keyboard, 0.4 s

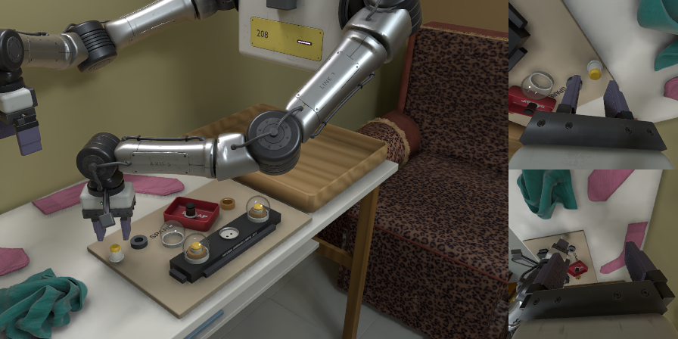R -453 400 843, 0 100 0, -76 0 65, 94. L -284 593 812, 1 100 1, -100 1 -7, 40. Base. Camera 683, 0 48 88, 100 -1 0

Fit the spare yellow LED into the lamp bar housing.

L> a2 f6 s2
